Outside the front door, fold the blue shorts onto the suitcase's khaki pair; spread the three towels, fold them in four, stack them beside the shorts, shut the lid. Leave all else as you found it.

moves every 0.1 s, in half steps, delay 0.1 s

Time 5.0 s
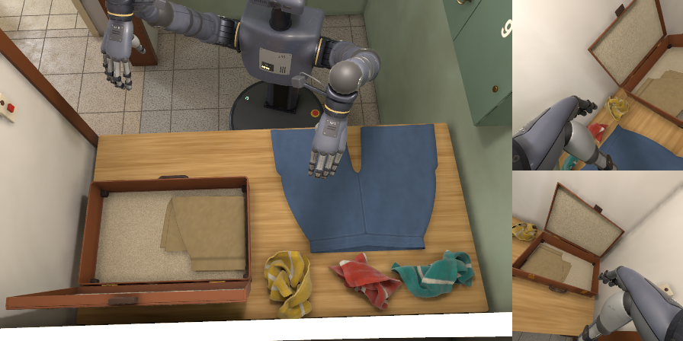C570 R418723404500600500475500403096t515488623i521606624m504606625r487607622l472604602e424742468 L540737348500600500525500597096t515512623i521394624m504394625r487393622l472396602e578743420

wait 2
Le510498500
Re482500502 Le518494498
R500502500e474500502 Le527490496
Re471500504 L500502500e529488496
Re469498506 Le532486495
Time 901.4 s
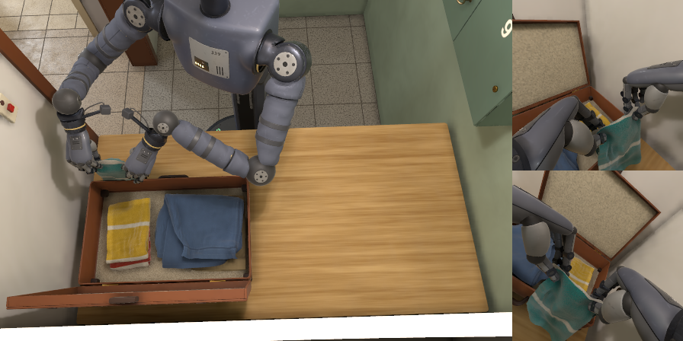C570 R375785358504600494506494400002t517536625i521553626m506554625r487549622l473549609e359781452 L398786357443582510527507596002t515466624i522449626m503448627r487453622l472418610e502781352

R501506455496494499500 L504504459497492501500
R500504457496494499500 L502504461497494501500
R500506457497494501500 L501506462497494501500e509494490
R500506457497492501500 L502508461497494501500e509492490
R501508455497494501500 L502508461497494501500e510496492
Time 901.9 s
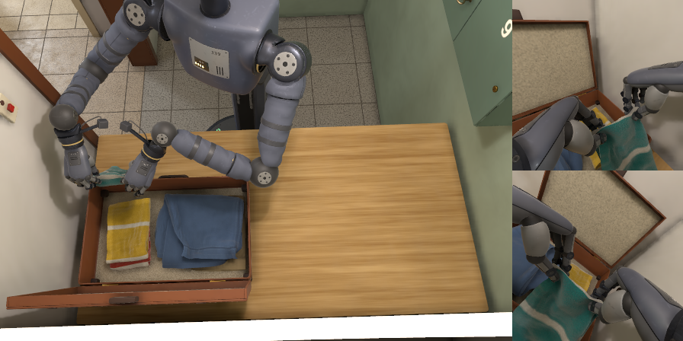C570 R376787346505600491512491401002t517536625i521553626m506554625r487549622l473549609e361781443 L398787346442582504521510597002t515466624i522449626m503448627r487453622l472418610e505780351

R500510457 L502510461499496502500e512496493
R502512458500498500500 L502512461502496501500
R500512457 L504512459
R500514457502498501500 L504514459501498498500
R502516458502498501500 L502516458
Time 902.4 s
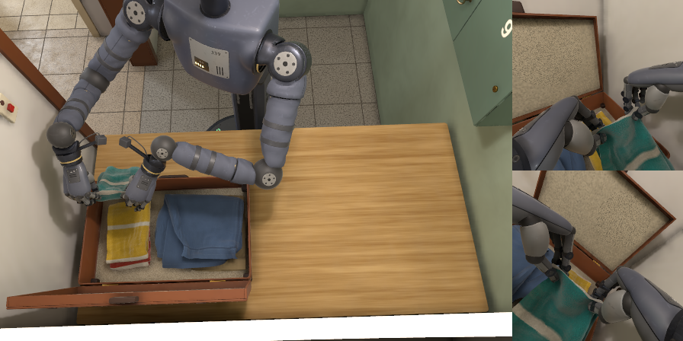C570 R376790334505599491515490402002t518536625i521553626m506554625r487548622l473549609e364781433 L399790335442581502517510598002t515466624i522449626m503448627r487453622l472418610e508779349

R501516460 L501516460503498499500
R501518460502498501500 L502518461
R502520461 L504520462503498499500
R502522461503498502500 L504522462503498499500
R501522462 L503522463503498499500e507494493
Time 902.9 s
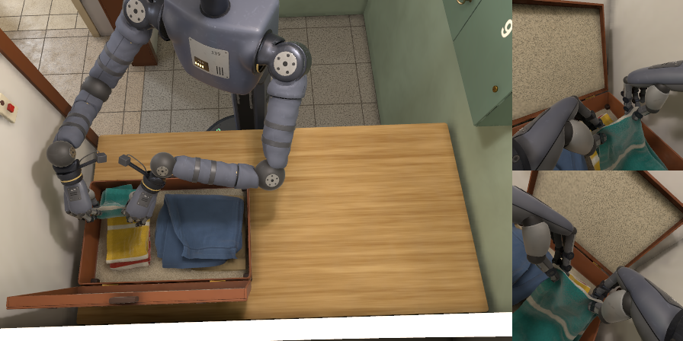C570 R376795323505600493517493402002t518536625i521553626m506554625r487548622l473549609e367779423 L399796324443582503516507598002t515466624i522449626m503448627r487453622l472418610e509779348

R499516470502500501500 L502518472503498499500
R500514478502500501500 L502512482
L501506491
hold
R499498502500500500500
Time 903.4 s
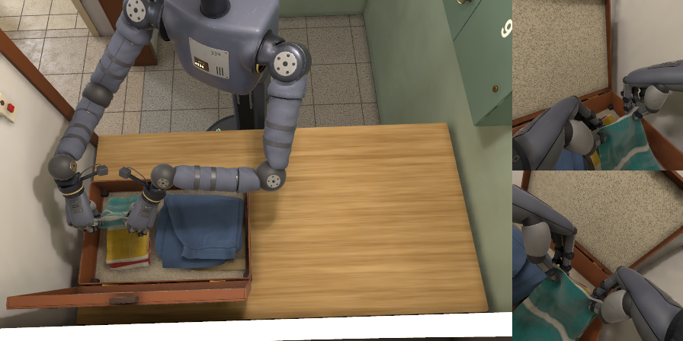C570 R377799317504600495518495402002t518536625i521553626m506553625r487548622l473549609e370778417 L399799318443582504515506599002t515466624i522449626m503448627r487453622l472418610e510778347

hold
R500500500
hold
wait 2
R499498504 L502494504
R500496507499502497500 L501490506501502498500
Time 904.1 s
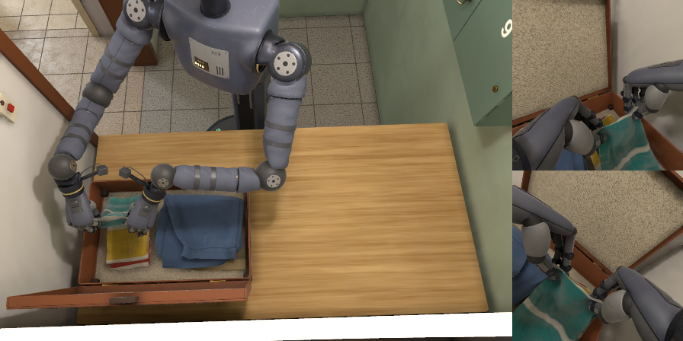C570 R377799317504600495518495402002t518536625i521553626m506553625r487548622l473549609e370778417 L399799318443582504515506599002t515466624i522449626m503448627r487453622l472418610e510778347

R499494512501504496500 L501486506501504496500
R500494514502504494500 L502484508500506493500
R500492514500504493500 L502482511500506493500
R500492514499506494500 L502482511502504494500
R500492514501506496500 L502480511502504494500
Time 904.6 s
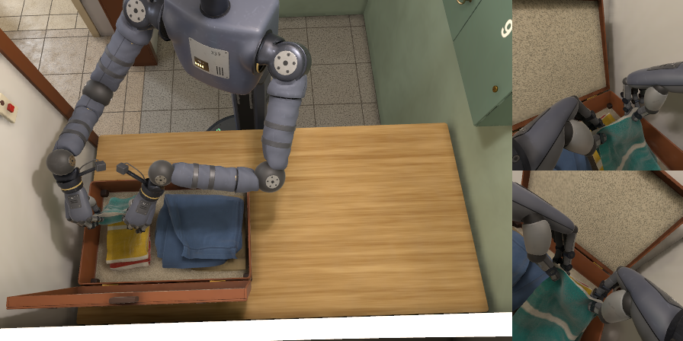C570 R377797320509599495514494401002t518536625i521553626m506553625r487548622l473549609e369779419 L400796320447584507519504598002t515466624i522449626m503448627r487453622l472418610e509776345

R500494514502504494500 L502480511499504494500
R501492513500504493500 L502482508499504494500
R503494514499504494500 L502484508502504494500
R501494513499504497500 L502484508501504496500
R502496508501502498500 L503488507499504497500
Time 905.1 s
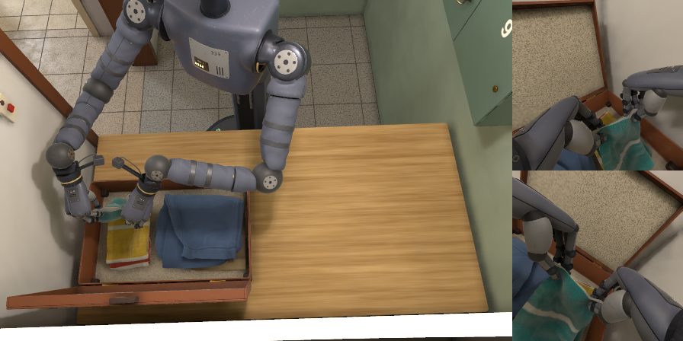C570 R378795324514599494510493401002t517536625i522553626m506554625r487548622l473549609e368780423 L400791323452587509523503597002t515466624i522449626m503448627r487453622l472418610e507773344

hold
R499500502 L503496499
R499500502500500500500
hold
hold
hold
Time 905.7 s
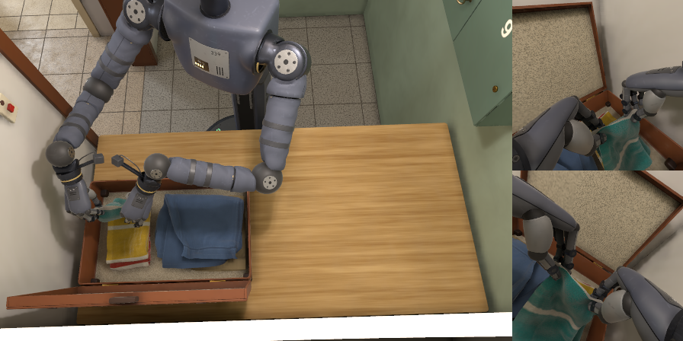C570 R378795324515599495509493401002t517536625i522553626m506554625r487548622l473549609e368781424 L400790324453588509524503597002t515466624i522449626m503448627r487453622l472418610e507772343

R499506494 L502502494500498500500
R501510488 L503508488
R501514484 L505512482
R503516481 L506516477e511498495
R505518479 L507518476500498500500e509498497
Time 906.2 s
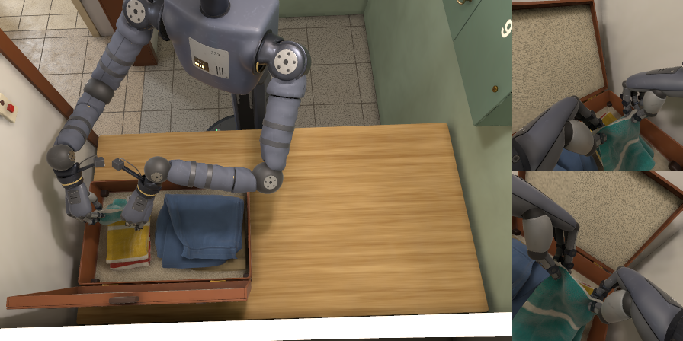C570 R378797322515599495509493401002t517536625i522553626m506554625r487548622l473549609e369781422 L400792321453588509524503597002t515466624i522449626m503448627r487453622l472418610e508772343

R503520478 L507518476e510500500
R503518478501500503500 L507520476501498503500
R503518478 L506520477
R502518479501502503500 L506520477
R501520481501502503500 L506522477502500501500
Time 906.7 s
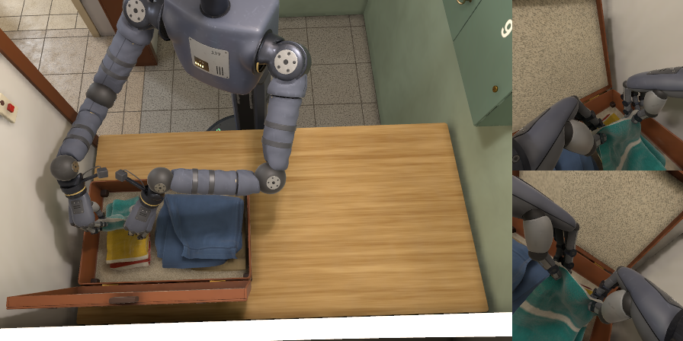C570 R379802316514599495509494401002t517536625i522553626m506554625r487548622l473549609e372780418 L401798315452587508523503597002t515466624i522449626m503448627r487453622l472418610e510773343

R501520481501502503500 L506524477
R501520481501502503500 L505522479501498503500
R501518481502502504500 L505522479501498503500
R501518484 L505524479
R500520483502500504500 L505524479503500502500
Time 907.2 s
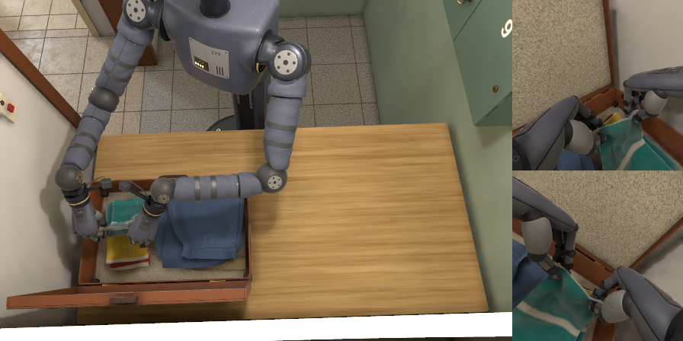C570 R380807311512599497507496400002t517536625i522553626m506554625r487548622l473549609e375780414 L402804310450586509522502598002t515466624i522449626m503448627r487453622l472418610e511774344

R500522483 L502524482503498502500
R498520484502500504500 L502526482503498502500
R498520484502500504500 L502526482503498502500
R500520486502500504500 L502526482
R500522486 L502526482502498501500
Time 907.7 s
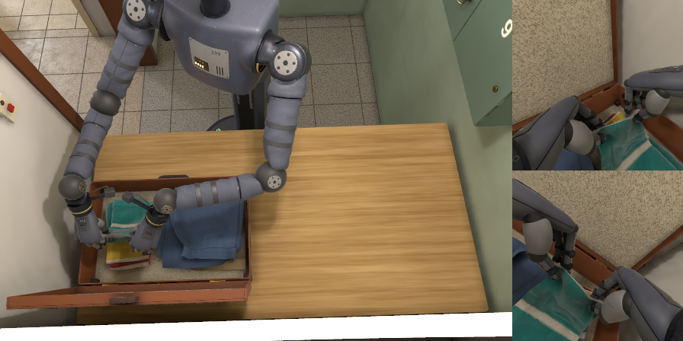C570 R379813307509600499508498400002t517536625i522553626m506553625r487548622l473549609e377778410 L402810305449585511521500598002t515466624i522449626m503448627r487453622l472418610e510776345

R500522486503500502500 L502526482503498502500e500500500
R499522487503500502500 L503528485503498502500
R499522487502500504500 L503528485503498502500
R499524487504500505500 L502528487503498502500
R500524490 L501528488503496502500
